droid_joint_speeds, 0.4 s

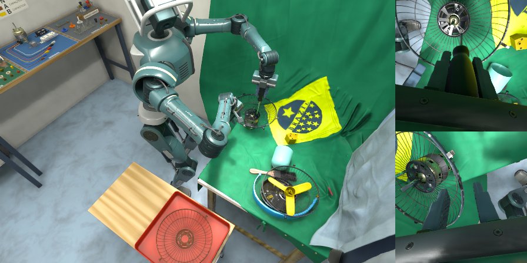R joints 77 40 -103 124 51 -60 -44, 383 -61 896, 28 30 -91, -62 -67 -41, 35. L joints 90 15 -92 81 -90 88 141, 495 23 999, 0 -1 -100, 97 -25 0, 29. Torso joints 442. Base. Camera 328 -888 1820, -11 61 -78, 99 14 -4

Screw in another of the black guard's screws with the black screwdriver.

[0.00, 0.00, 0.00, 0.00, 0.00, 0.00, 0.00, 0.69, -0.01, 0.00, 0.00, 0.00, -0.01, -0.01, 0.03, 1.00, 0.000, 0.000, 0.000, 0.000]
